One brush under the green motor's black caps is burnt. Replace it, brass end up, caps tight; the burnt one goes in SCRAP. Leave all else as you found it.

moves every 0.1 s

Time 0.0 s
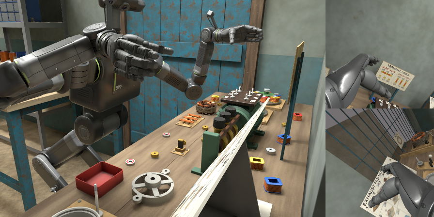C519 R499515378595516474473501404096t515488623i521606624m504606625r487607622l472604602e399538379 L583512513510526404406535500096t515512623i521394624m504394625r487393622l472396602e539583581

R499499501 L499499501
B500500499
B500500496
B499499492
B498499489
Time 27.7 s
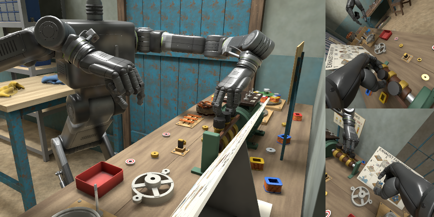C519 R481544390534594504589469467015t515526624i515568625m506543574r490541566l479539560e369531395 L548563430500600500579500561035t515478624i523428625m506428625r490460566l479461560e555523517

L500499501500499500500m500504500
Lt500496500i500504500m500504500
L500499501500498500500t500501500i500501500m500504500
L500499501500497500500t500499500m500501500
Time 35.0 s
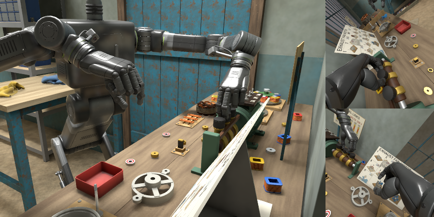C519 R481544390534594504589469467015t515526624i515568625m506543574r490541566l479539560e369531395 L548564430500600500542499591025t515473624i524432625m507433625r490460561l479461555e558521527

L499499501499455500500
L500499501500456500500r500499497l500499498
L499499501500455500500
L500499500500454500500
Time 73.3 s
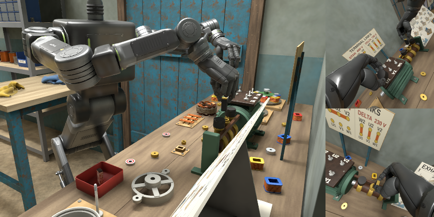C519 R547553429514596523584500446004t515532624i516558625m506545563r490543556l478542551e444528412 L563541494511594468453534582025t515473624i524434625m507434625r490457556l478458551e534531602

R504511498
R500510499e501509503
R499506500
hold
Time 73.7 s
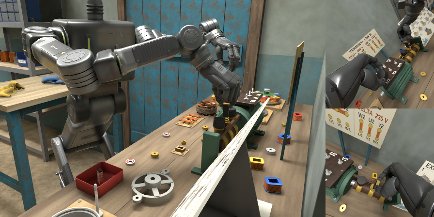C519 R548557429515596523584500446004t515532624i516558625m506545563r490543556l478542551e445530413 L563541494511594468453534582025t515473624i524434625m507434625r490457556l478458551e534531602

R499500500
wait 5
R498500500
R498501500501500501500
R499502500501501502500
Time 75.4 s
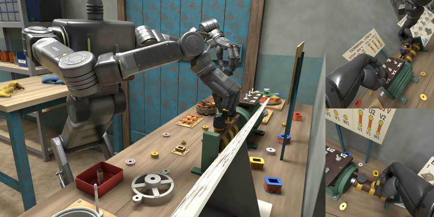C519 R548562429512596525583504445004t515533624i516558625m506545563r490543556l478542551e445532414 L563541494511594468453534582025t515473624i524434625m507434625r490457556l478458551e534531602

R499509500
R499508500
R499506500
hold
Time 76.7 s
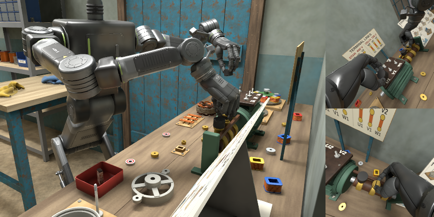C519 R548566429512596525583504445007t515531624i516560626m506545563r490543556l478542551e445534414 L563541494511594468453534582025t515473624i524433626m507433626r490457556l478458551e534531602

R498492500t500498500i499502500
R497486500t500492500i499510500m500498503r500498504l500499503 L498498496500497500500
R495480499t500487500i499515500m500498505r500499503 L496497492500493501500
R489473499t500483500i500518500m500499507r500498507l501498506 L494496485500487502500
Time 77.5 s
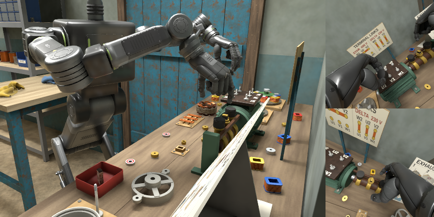C519 R537550428513596524584503445049t515503624i515590626m506544573r490541564l478540557e438528407 L560539483515595473425529559025t515473624i524433626m507433626r490457556l478458551e546511588

R455482482496497497500e461500477 L490491465499466506500
R454490476495496496500r500500501l501500501e455506477 L490493466500466505500
R453494471494495495500 L491494467500466506500
R453497469494494494500 L492496469500467506500e496463424
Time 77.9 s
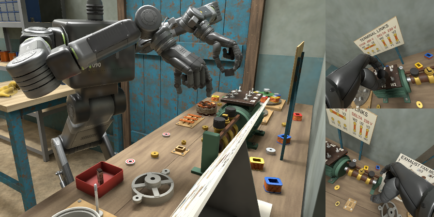C519 R519545418517597518586494450051t515502624i515591626m506544574r490541565l479540559e420530397 L557537469518596481404522517025t515473624i524433626m507433626r490457556l478458551e553487556

R454498469494494494500l500499501 L492497471500467506500e491472429
R453498469494495494500 L492498472500467506500e488482432
R453498468494495494500 L491499472500468506500m499509496e485489436
R454498468493495494500 L492499472500468505500e478487440
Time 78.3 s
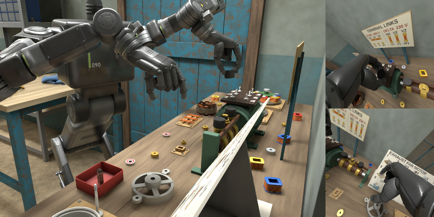C519 R501544405525596511589482457051t515502624i515591626m506544574r490541566l478539560e396533393 L554536457517598489405513472025t515473624i524433626m506433626r490457556l478458551e548479528

R456499469494495494500 L493499472500467505500e472485444
R461499474495495494500 L494498472500467505500e471491447
R467498478495496495500 L494498472499467506500e471498449
R477499485496497497500 L494499473499468506500e472505452
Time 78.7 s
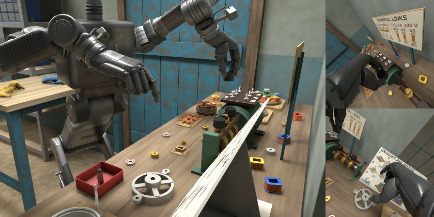C519 R485544393533594505589471465051t515502624i515591626m506544574r490541566l478539560e374534395 L551536445512599496427506432024t515473624i524433626m506433625r490457556l478458551e537475506

R486499491 L496500475499470506500e477514457
R494499496 L497503478499473505500e481520461
R498498499500500500500 L498507482500476504500e480521464
L498511487500481503500e482518471
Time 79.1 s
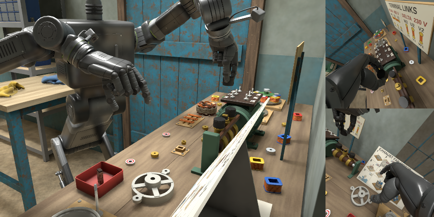C519 R481544390534594504589469467051t515502624i515591626m506544574r490541566l478539560e369533396 L549538436506600500459502409024t515473624i524433626m506433625r490457556l478458551e528482489

L498513490499486503500t501482494e486516478
L498516493499489502500e490516484
L499519495499491501500e493517485
R501499502 L499519496499492501500e495517486
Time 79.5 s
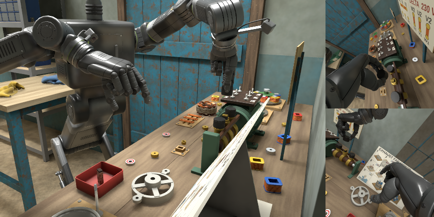C519 R481544390534594504589469467051t515502624i515591626m506544574r490541566l478539560e369533396 L548545432503600500475501403025t515473624i524433626m506433625r490457556l478458551e523488482

L499519496499492502500e495518488
L499516497500493501500e494517489
L500513498500494501500e494515491
L500509499500496501500e494511493
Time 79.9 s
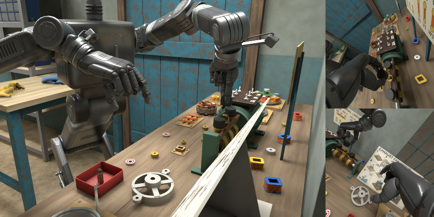C519 R481544390534594504589469467051t515502624i515591626m506544574r490541566l478539560e369533396 L548552430501600500485500401025t515473624i524433626m506433625r490457556l478458551e521494478

L500506500e495507495
L499503500500499500500
L500499501
hold
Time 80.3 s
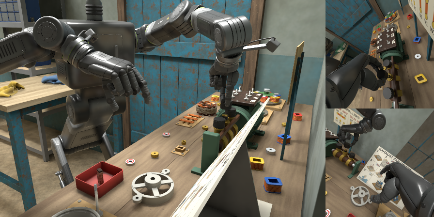C519 R481544390534594504589469467051t515502624i515591626m506544574r490541566l478539560e369533396 L548554429500600500488500401025t515473624i524433626m506433625r490457556l478458551e520496476

hold
hold
Lt500482495i498511497
hold
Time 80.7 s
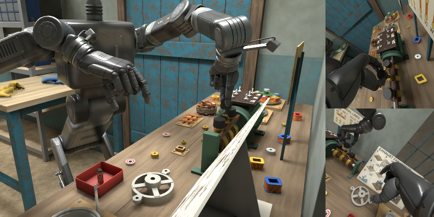C519 R481544390534594504589469467051t515502624i515591626m506544574r490541566l478539560e369533396 L548553429500600500488500401025t514473624i524433626m506433625r490457556l478458551e520496477

R501499503 L501499503
L501499504
R501499503
hold
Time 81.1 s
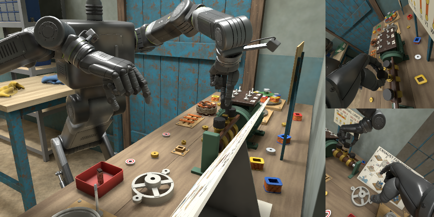C519 R481544390534594504589469467051t515502624i515591626m506544574r490541566l478539560e370533396 L548553430500600500488500401025t514473624i524434626m506433625r490457556l478458551e520496477

hold
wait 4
L500503502500497500500
L500508501500494500500
L500514501500491499500t503481495m501508498e494515490
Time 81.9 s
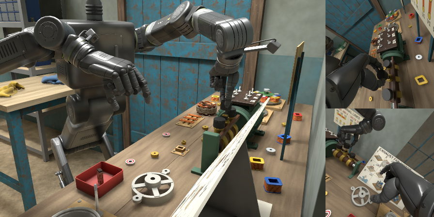C519 R481544390534594504589469467051t515502624i515591626m506544574r490541566l478539560e370533396 L548555430500600500492500400025t514473624i524434626m506433625r490457556l478458551e520498476

L500517502500490499500e494515492
L499516502500491498500e496514494
L499513502500494499500
L500509502
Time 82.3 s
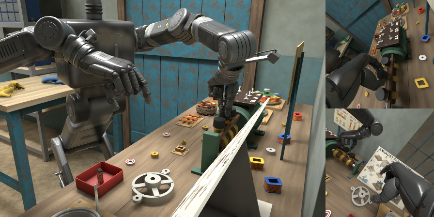C519 R481544390534594504589469467051t515502624i515591626m506544574r490541566l478539560e369533396 L548562430502600501504501400025t514473624i524434626m507433626r490457556l478458551e519503474

L501504502500501500500
L501502502501508500500
L501501502501517501500e503490505
L501502502500532501500e515479513
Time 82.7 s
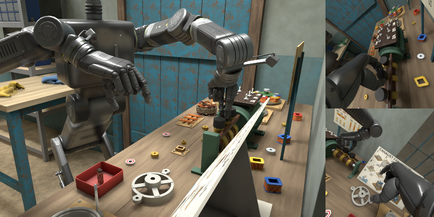C519 R481544390534594504589469467051t515502624i515591626m506544574r490541566l478539560e370533396 L548563429502600502493502400025t515474624i524434626m507434625r490457556l478458551e519502475

L501502503500546502500e525474523
L501501502500555502500e530477530
L501501502500559502500e532482533
L501501502499560501500e534487537
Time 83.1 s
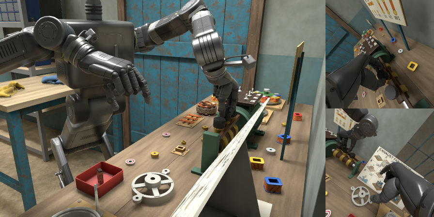C519 R481544390534594504589469467051t515502624i515591626m506544574r490541566l478539560e370533396 L548563430501600501430502429025t515474624i523435625m507434625r490457556l478458551e530492486

L501501502499560501500
L501501502499561501500
L501501502499561501500
L501501502500560501500e526495547
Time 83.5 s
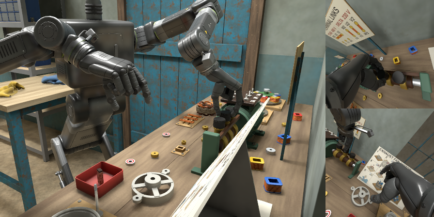C519 R481544390534594504589469467051t515502624i515591626m506544574r490541566l478539560e370533396 L548563430500600500400500504025t515474624i523435625m507435625r490457556l478458551e542488503

L500501502500561501500
L500501502500559500500e522505546
L500501502499557500500
L500501502499552500500
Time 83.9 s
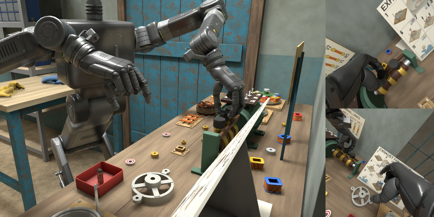C519 R481544390534594504589469467051t515502624i515591626m506544574r490541566l478539560e370533396 L548563429500600500434500575025t516474624i523435625m507435625r490457556l478458551e551489521

L500501503500545500500e511512525
L500501502500540500500
L500501502500537500500
L500500502499536500500e510530509
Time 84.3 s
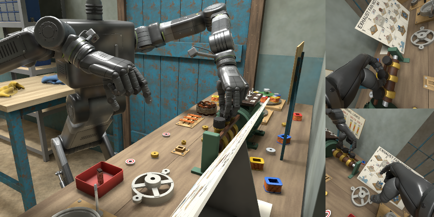C519 R481544390534594504589469467051t515502624i515591626m506544574r490541566l478539560e370533396 L548563430500600500486500599025t516474624i524434625m507434625r490457556l478458551e555494529

L500500502499536500500e510542505
L500500502500537501500e508547499
L500500502500542500500e503547487
L500500502500547500500t499480494i498510497m500506498e497544476
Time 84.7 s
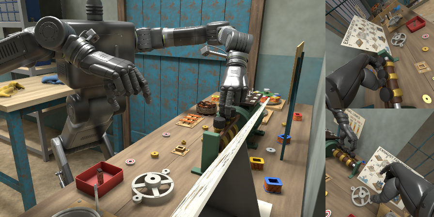C519 R481544390534594504589470467051t515502624i515591626m506544574r490541566l478539560e370533396 L548563430500600500538500593025t516474624i524434626m507434625r490457556l478458551e558511528

L501501502500552500500
L501501502500556500500
L500500501500551500500
L500500501500538500500t501482494i498512496m500509497
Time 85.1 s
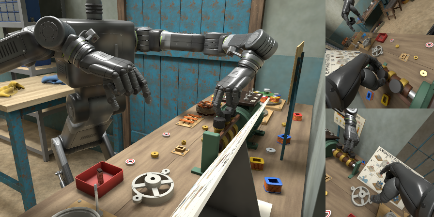C519 R481544390534594504589469467051t515502624i515591626m506544574r490541566l478539560e369533396 L548563430500600499590500544025t515473624i523433625m506433625r490457556l478458551e553520511

L500500502500522500500
L500500502500510500500
hold
hold
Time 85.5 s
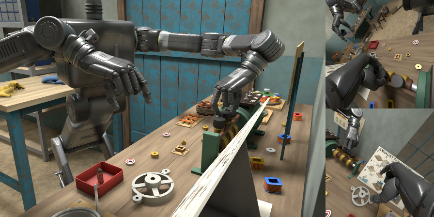C519 R481544390534594504589469467051t515502624i515591626m506544574r490541566l478539560e369533396 L548563430499600499597501525025t515473624i523434625m506434625r490457556l478458551e550520505

Lt501482495i499510498m500507498
L501500501501499499500t500491498i499505499m500504499
Lt500501500i499500500m500501500
L500500502500499499500i500499500m500499500
